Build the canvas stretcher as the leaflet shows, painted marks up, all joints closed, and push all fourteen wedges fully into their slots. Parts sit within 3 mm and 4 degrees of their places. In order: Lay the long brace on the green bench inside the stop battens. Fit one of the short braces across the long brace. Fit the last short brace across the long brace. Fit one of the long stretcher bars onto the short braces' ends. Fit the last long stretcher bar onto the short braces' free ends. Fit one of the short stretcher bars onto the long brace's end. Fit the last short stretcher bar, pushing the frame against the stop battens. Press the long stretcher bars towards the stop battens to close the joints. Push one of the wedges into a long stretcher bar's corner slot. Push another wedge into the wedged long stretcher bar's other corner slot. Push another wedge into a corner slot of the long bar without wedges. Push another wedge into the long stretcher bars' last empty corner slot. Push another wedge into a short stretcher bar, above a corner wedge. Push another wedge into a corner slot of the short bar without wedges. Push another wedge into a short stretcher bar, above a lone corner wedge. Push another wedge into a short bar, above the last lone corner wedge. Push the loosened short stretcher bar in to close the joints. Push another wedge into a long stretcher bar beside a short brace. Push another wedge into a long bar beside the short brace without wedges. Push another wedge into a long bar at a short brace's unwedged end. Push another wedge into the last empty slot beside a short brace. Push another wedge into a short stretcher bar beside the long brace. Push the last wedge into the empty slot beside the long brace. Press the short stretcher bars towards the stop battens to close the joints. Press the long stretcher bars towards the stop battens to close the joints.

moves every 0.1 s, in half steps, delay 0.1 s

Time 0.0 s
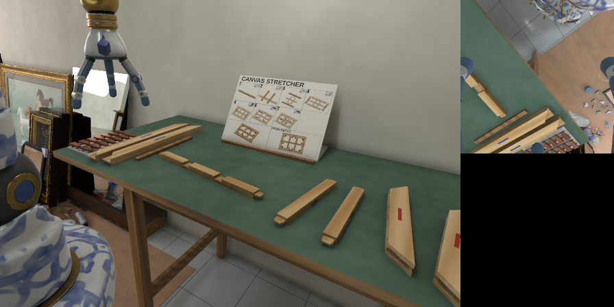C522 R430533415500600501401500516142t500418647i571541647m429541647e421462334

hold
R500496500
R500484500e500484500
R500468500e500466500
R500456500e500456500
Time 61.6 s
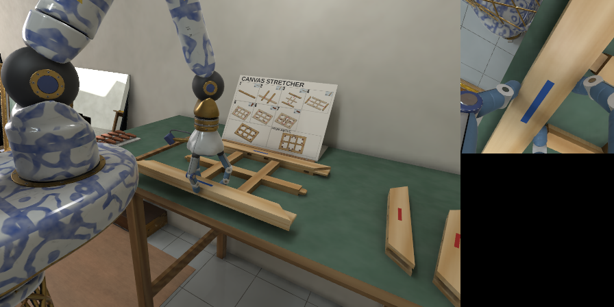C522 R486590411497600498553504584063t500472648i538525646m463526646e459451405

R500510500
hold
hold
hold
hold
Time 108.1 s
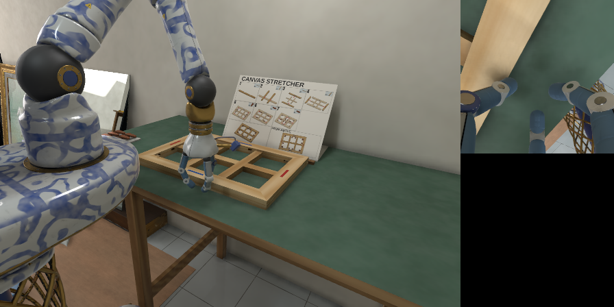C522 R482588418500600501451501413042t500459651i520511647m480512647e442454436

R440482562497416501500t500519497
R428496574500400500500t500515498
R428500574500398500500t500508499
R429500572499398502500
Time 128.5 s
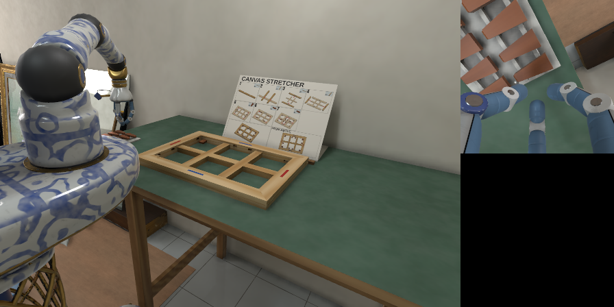C522 R386585543502600499504501600019t500479647i519511648m492505647e396497468

Rm493504500
Rm493504499
Rm493504499
Rm491505500
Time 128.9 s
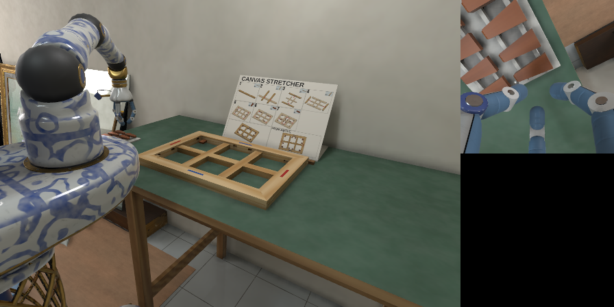C522 R386585543502600499504501600026t500479647i521512647m484509646e396497468

Rm490506501
Rm491505501
hold
hold
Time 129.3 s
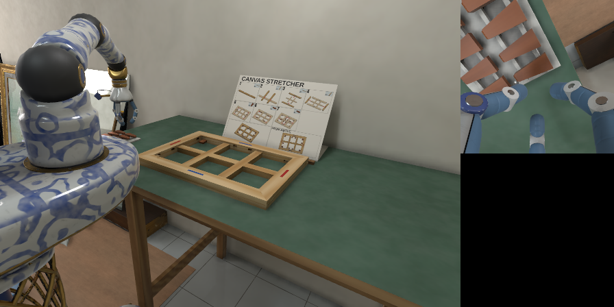C522 R386585543502600499504501600035t500479647i521512647m473516647e396497468

hold
R485512498
R472522493
R470532492
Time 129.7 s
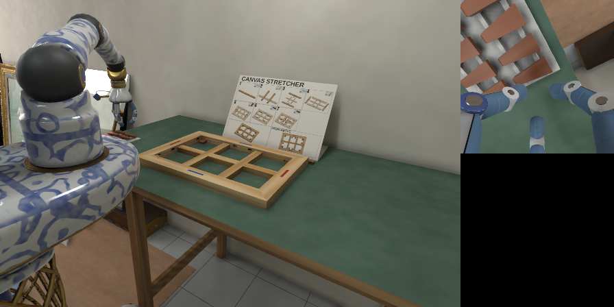C522 R383587542502600499504501600036t500479647i521512647m472516647e394498468

R477534496
R487530499
R495524501
R498516503
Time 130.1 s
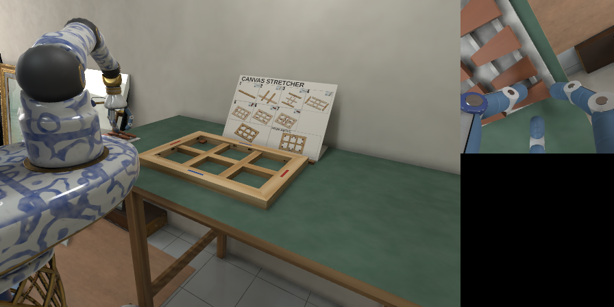C522 R380593541502600499504501600036t500479647i521512647m472516647e393500468

R500512504
hold
R501504503
hold
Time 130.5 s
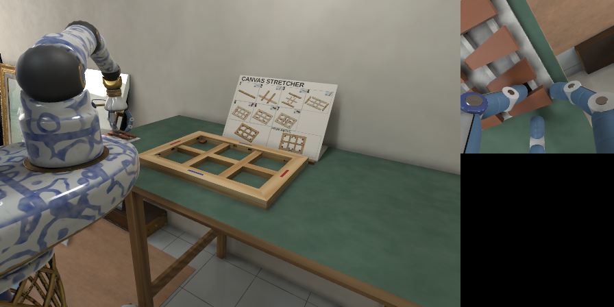C522 R380595541501600499504501600036t500479647i521512647m472516647e393502468

hold
Rt500504500i492495500m508495500
Ri493496501m508495501
Ri493496501m508495501
Ri492495499m510495499
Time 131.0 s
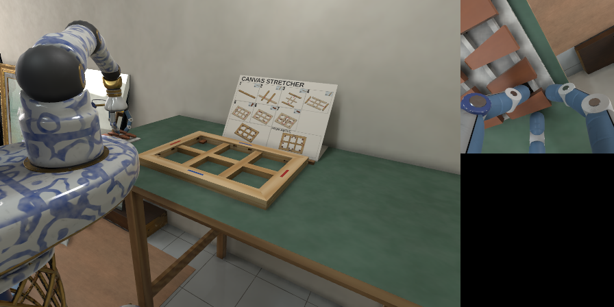C522 R380595541501600499504501600025t500482647i516509648m478512648e393502468

hold
Ri494496498m508496498
Rt500502499i492495497m510494497
Rt500503498i490495497m511492496
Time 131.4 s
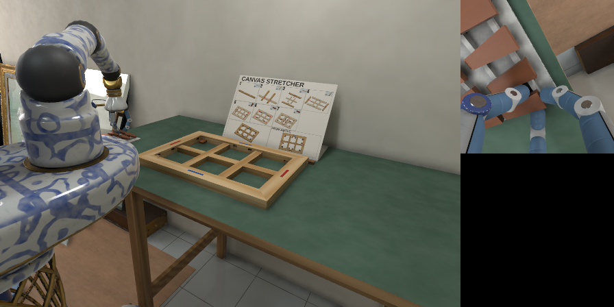C522 R380595541501600499504501600017t500481648i511505647m484510648e393502468

Rt500505497i488495496m511491495
Rt500508496i487496495m512490494
Rt500510495i487498493m513490492
hold
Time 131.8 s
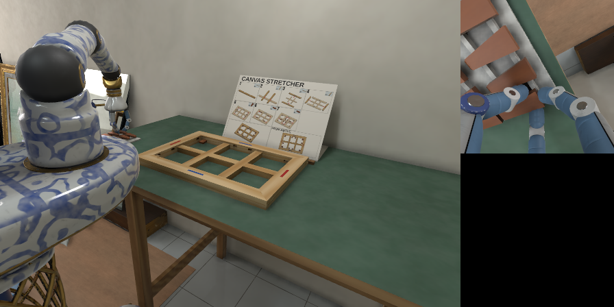C522 R380595541501600499504501600015t500480647i509504648m485508648e393502468

R501498503t500502500i501501500m501500499
R506470501t500501501m501500500
R516444496500496500500t500501500
R547448479500490500500i499499500e514422480
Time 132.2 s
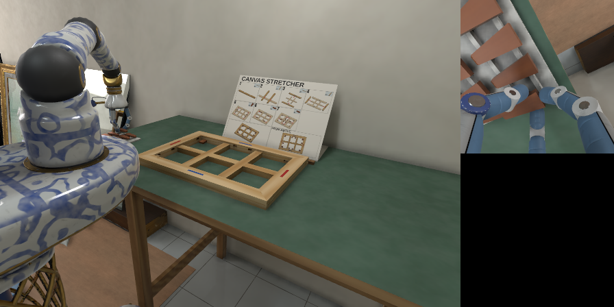C522 R382588541501600499503501600018t500480648i510506648m484510649e394496467

R581470464500484500500
R606488454500478500500
R618498446498474499500
R620500446497474501500
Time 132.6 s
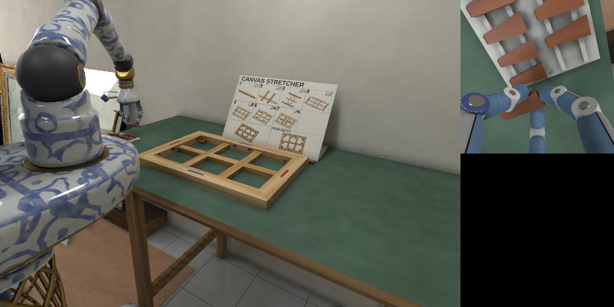C522 R403584531502600501488500599018t500480647i511505649m484510649e403479462

R620500446497476501500
R620502446498476499500
R620502446498474499500
R619502447499474502500
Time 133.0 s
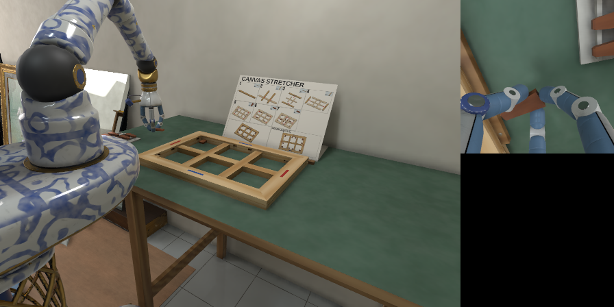C522 R426584521501600501472499596018t500480647i511505649m484510649e415471459

R623502445499474502500
R623502445498474499500
R619500447498476499500
R619502447499476502500
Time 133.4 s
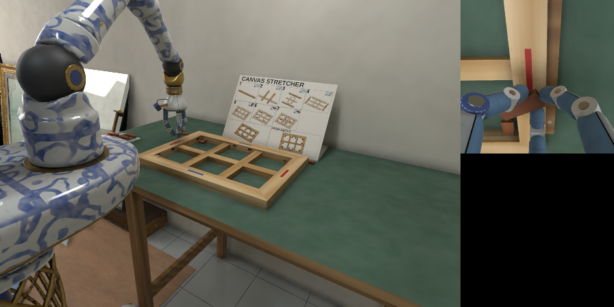C522 R456584507501600501451499587018t500480647i511505649m484510649e435466451

R623502445499474502500e572498468
R622500447500474500500
R620500446498476499500
R620502446500476500500
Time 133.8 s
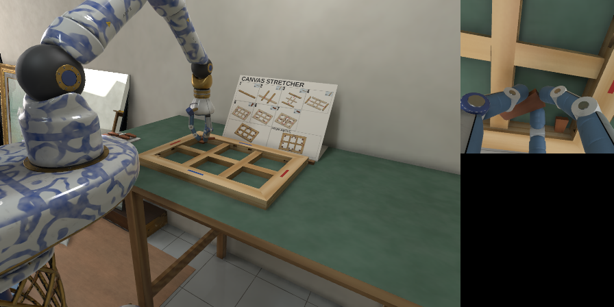C522 R483584495500600501436499577018t500480647i511505649m484510649e451466444

R622502447500474500500
R620502446500474500500
R620502446500474500500
R619502447500476500500
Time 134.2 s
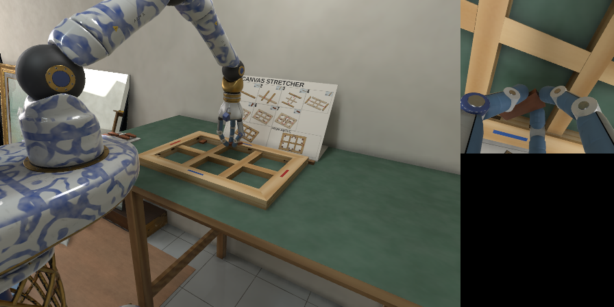C522 R509584483499600501422498563018t500480647i511505649m484510649e467471435

R616502450500476500500
R598500456500480500500
R585502462500482500500
R572516468501484498500
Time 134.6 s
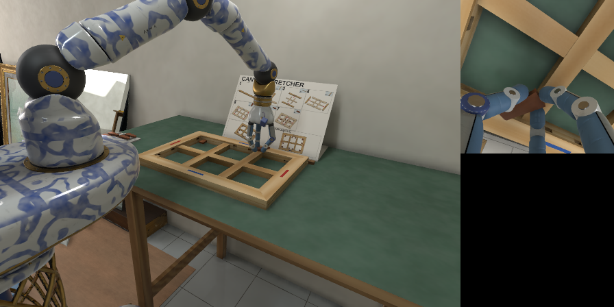C522 R532584473498600501413498549018t500480647i511505649m484510649e479480428

R559530475501488498500
R537546485499492497500
R515554495
R503538502
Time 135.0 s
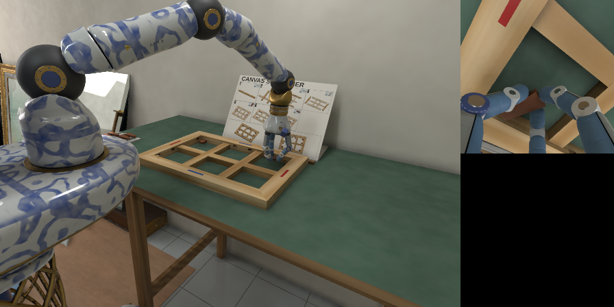C522 R540593469499600501410498544018t500480647i511505649m484510649e484490426

R500514504
R498502503500500500500
hold
hold
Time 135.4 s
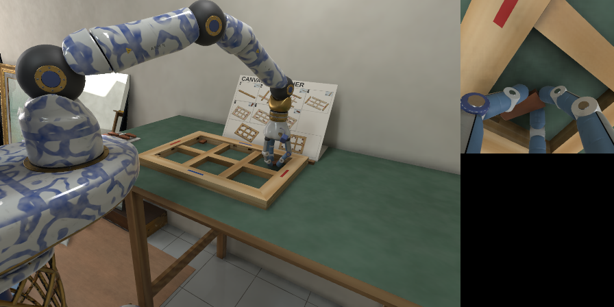C522 R540595469499600501410498544018t500480647i511505649m484510649e485491427

R507504509503500502500
R515508514504500505500
R516508512501500505500
R513504510500500504500
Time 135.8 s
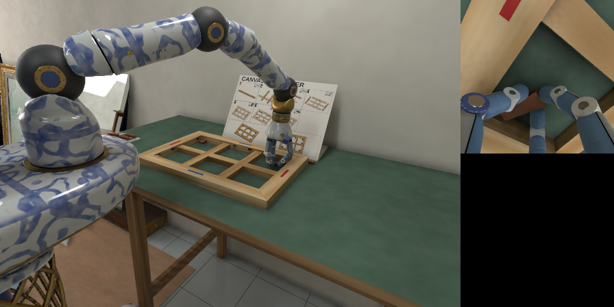C522 R543596470496600503410495543018t500480647i511505649m484510649e486496427

R508500510
R507500509
R506500506
R504502505501500498500
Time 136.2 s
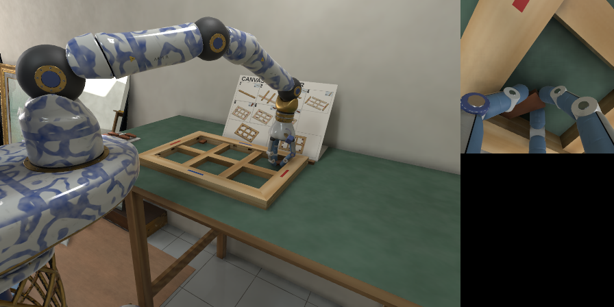C522 R544596472495600503410494544018t500480647i510505649m484510649e487499427

R506502506
R506500506
hold
R501502503
